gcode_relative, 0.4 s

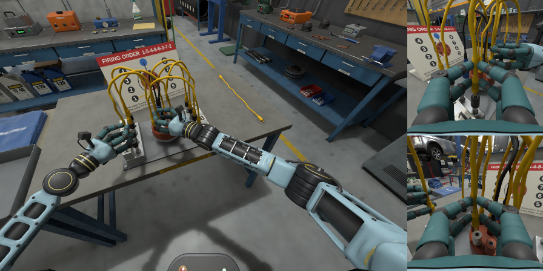R 581 173 187, 52 85 -2, 85 -52 -1, 3, tips 18 -10 130, 19 9 129, -19 13 130, -19 -12 130. L 506 273 187, 90 -43 -5, -43 -90 1, 3, tips 18 11 129, 19 -9 129, -19 -12 130, -19 13 130. Base. Head 0 49. Camera 131 1 589, 66 0 -75, 0 -100 0

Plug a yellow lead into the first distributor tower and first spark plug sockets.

T1 G91 G1 X0.0 Y0.0 Z0.0 A0.0 B0.0 C0.0 S0.0
T2 G91 G1 X0.3 Y1.2 Z-1.2 A0.0 B0.0 C0.0 S0.0
